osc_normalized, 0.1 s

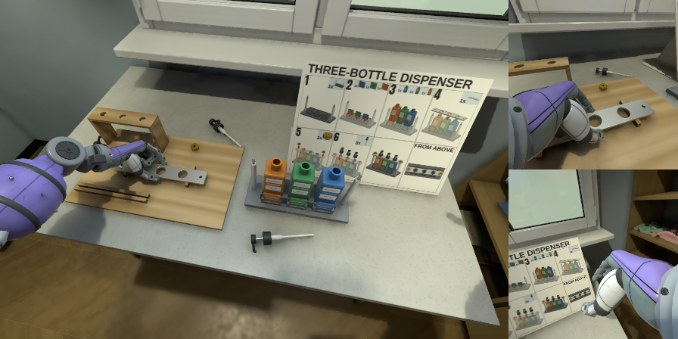R 408 -449 243, 45 45 -78, 71 -70 0, 31, tips 15 15 124, 15 78 125, 6 43 74, -10 40 66. L 521 292 31, -7 -52 -85, -99 14 0, 22, tips 15 -21 124, 15 -73 125, 6 -44 67, -10 -40 59. Base. Head 3 54. Camera 148 4 572, 58 3 -81, 5 -100 0

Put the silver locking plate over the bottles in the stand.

[0.000, 0.000, 0.000, 0.000, 0.000, 0.000, 0.37, 0.000, 0.000, 0.000, 0.000, 0.000, 0.000, 0.000, 0.000, 0.000, 0.000, 0.000, 0.000, -0.003, -0.034, 0.001, 0.000, 0.000, 0.000, 0.85, 0.003, -0.008, -0.002, 0.000, 0.000, 0.000, 0.000, 0.000, -0.006, 0.000, -0.003, -0.006, 0.000, 0.000, 0.000, 0.000, 0.000]
